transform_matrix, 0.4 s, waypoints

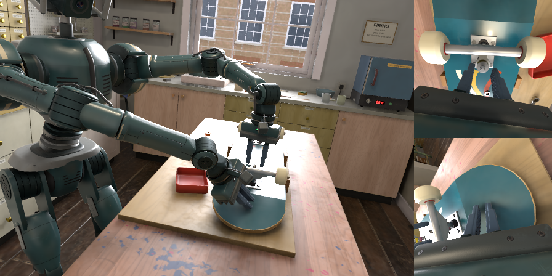R 639 136 70, 36 60 -72, 18 -80 -57, 11. L 583 267 132, -1 0 -100, -97 -23 1, 33. Base. Camera 946 -551 492, -53 78 -32, 81 58 10
right matrix: 0.914 0.184 0.362 0.639 -0.074 -0.800 0.595 0.136 0.399 -0.571 -0.718 0.070; gripper: 0.011
left matrix: 0.232 -0.973 -0.013 0.583 -0.973 -0.232 0.003 0.267 -0.006 0.012 -1.000 0.132; gripper: 0.033
base: 0.000 0.000 0.000

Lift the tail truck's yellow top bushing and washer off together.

right matrix: 0.915 0.183 0.359 0.639 -0.073 -0.802 0.593 0.136 0.397 -0.569 -0.720 0.067; gripper: 0.012
left matrix: 0.232 -0.973 -0.013 0.583 -0.973 -0.232 0.003 0.267 -0.006 0.011 -1.000 0.111
